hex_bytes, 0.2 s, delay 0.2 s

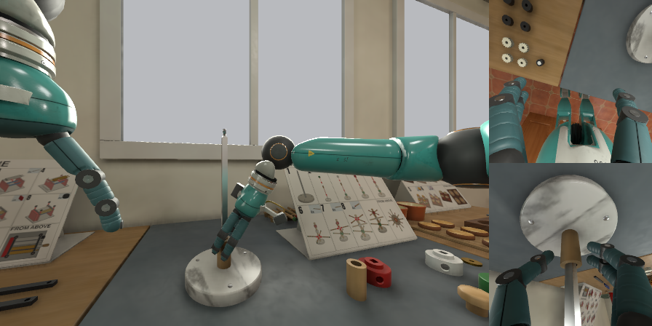R -40 182 371, -48 87 11, -24 -1 -97, 50, tips 0 -34 145, 12 33 146, -12 33 146. L -212 62 144, 0 100 0, 86 0 51, 126, tips 0 75 145, 12 -74 147, -12 -74 147. Base. Head -31 0. Camera 254, 0 0 100, 100 0 0

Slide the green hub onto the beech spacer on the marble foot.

8AB7FB6B97F78048074E38007C2800800854802800854802800800800800800800000800800800800800800800800800800800800800800
